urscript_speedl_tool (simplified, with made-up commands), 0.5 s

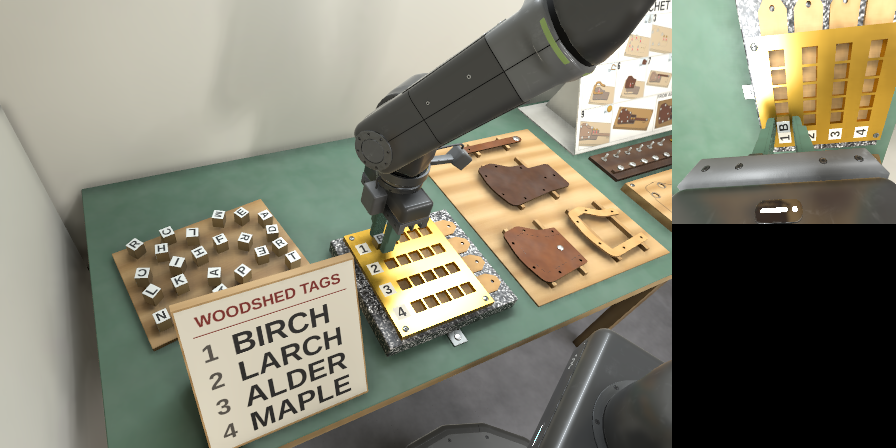R 125 501 438, 0 100 0, 41 0 -91, 24. Base. Camera 554, 8 74 67, 99 -10 0

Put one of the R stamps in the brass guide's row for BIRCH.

speedl(in_tool([-0.014, -0.007, -0.043, 0.00, 0.00, -0.07]), a=5)
rq_move(200)
set_base([0.000, 0.000, 0.000])
